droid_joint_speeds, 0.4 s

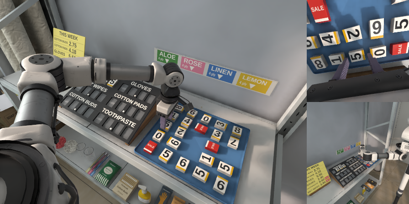R joints -56 93 99 105 90 81 40, 731 33 43, 0 1 -100, -100 -1 0, 54. Torso joints 576. Base. Camera 277 -149 567, 66 36 -66, 50 -87 2

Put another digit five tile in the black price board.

[0.01, -0.05, 0.06, -0.02, 0.06, -0.05, 0.00, 0.64, 0.000, 0.000, 0.000, 0.000]
